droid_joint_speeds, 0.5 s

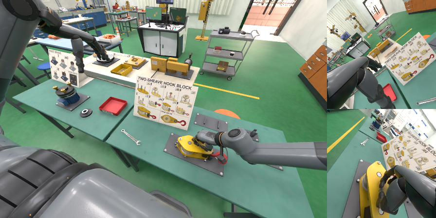R joints 96 59 -134 119 -8 -7 97, 435 -47 871, -1 0 -100, 43 90 0, 2, tips 17 32 107, 25 56 109, 6 45 64, -13 42 57. L joints -16 79 59 124 91 -97 22, 404 451 1247, 0 0 -100, -100 0 0, 96, tips 17 13 122, 29 -106 123, 6 -107 125, -18 -107 121. Torso joints 682. Base. Camera 122 31 1437, 63 27 -73, 40 -92 0

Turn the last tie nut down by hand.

[-0.32, -0.30, 0.43, 0.43, 1.02, -2.05, 1.04, 1.00, 0.000, 0.000, 0.000, 0.000, 0.000, 0.000, 0.000, 0.000, 0.000, 0.000, 0.000, 0.000, 0.00, 0.00, 0.00, 0.00, 0.00, 0.00, 0.00, 0.00, 0.000, 0.000, 0.000, 0.000, 0.000, 0.000, 0.000, 0.000, 0.000, 0.000, 0.000, 0.000, -0.001, 0.000, 0.000, 0.002]
